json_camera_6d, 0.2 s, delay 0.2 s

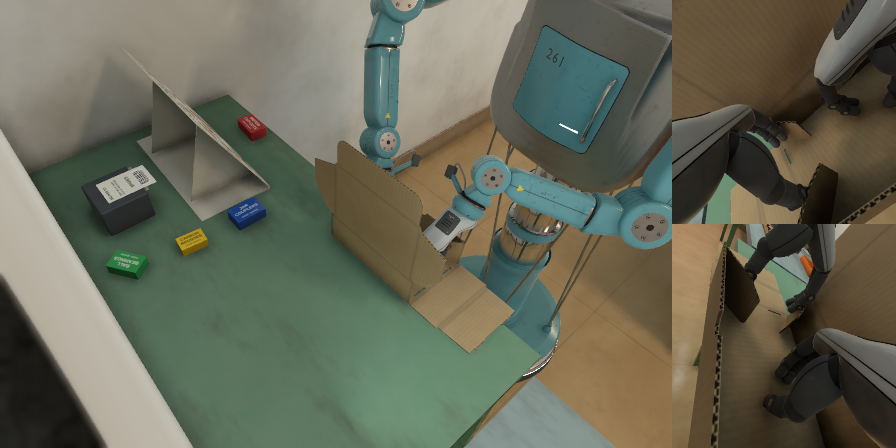R 105 34 1096, -2 67 75, 1 75 -67, 26, tips 16 24 123, 21 65 124, 5 65 124. L 196 79 1010, -1 67 74, 76 -47 44, 71, tips 16 -4 124, 21 -91 126, 4 -90 125. Base. Camera 849, 2 -67 -74
{"right": {"position": [0.105, 0.034, 1.096], "rotation": [1.000, 0.004, 0.025, 0.013, 0.745, -0.667], "gripper": 0.026, "thumb": [0.016, 0.024, 0.123], "index": [0.021, 0.065, 0.124], "middle": [0.005, 0.065, 0.124]}, "left": {"position": [0.196, 0.079, 1.010], "rotation": [-0.645, -0.573, 0.506, 0.764, -0.473, 0.439], "gripper": 0.071, "thumb": [0.016, -0.004, 0.124], "index": [0.021, -0.091, 0.126], "middle": [0.004, -0.090, 0.125]}, "base": [0.000, 0.000, 0.000]}

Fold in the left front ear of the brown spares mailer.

{"right": {"position": [0.107, 0.044, 1.108], "rotation": [1.000, 0.000, 0.028, 0.019, 0.736, -0.677], "gripper": 0.011, "thumb": [0.016, 0.032, 0.122], "index": [0.021, 0.063, 0.124], "middle": [0.005, 0.065, 0.124]}, "left": {"position": [0.189, 0.075, 1.016], "rotation": [-0.646, -0.572, 0.507, 0.764, -0.475, 0.437], "gripper": 0.096, "thumb": [0.017, 0.020, 0.120], "index": [0.022, -0.113, 0.121], "middle": [0.004, -0.106, 0.125]}, "base": [0.000, 0.000, 0.000]}
